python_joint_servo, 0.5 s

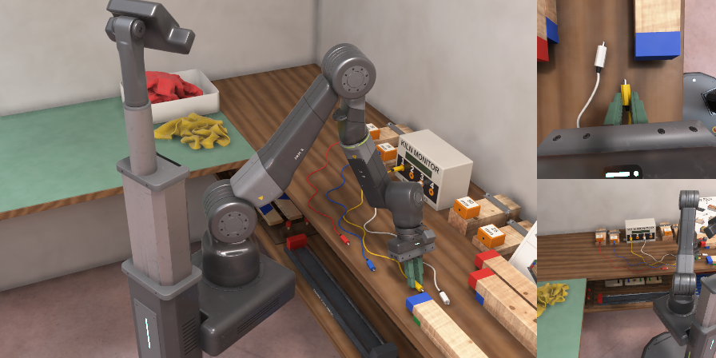R joints 35 46 108 -45 28 116, 361 -357 842, -12 -32 -94, -94 35 0, 14. Torso joints 465. Base. Camera -846 -958 1944, 63 57 -52, 67 -74 0
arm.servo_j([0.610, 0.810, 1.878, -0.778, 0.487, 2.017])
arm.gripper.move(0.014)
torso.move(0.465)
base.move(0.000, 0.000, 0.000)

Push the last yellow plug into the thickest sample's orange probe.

arm.servo_j([0.487, 0.743, 1.806, -0.659, 0.503, 1.597])
arm.gripper.move(0.000)
